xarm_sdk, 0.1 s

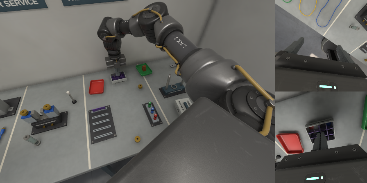R 647 -336 50, 0 0 -100, -37 -93 0, 1. L 471 388 243, 0 0 -100, 0 -100 0, 110. Base. Head -40 50. Camera 109 -50 583, 49 -41 -77, -64 -77 0
right.set_servo_cartesian([647.3, -335.9, 50.3, -179.9, 0.2, -21.6])
right.set_gripper_position(6)
left.set_servo_cartesian([471.2, 388.0, 243.3, 180.0, 0.0, 0.0])
left.set_gripper_position(850)
base.move(0.0, 0.0, 0.0)
head.move(-40.0, 49.9)

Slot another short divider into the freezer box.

right.set_servo_cartesian([647.4, -335.9, 43.1, -179.9, 0.1, -21.6])
right.set_gripper_position(0)
left.set_servo_cartesian([471.2, 388.2, 243.2, 180.0, 0.0, 0.0])
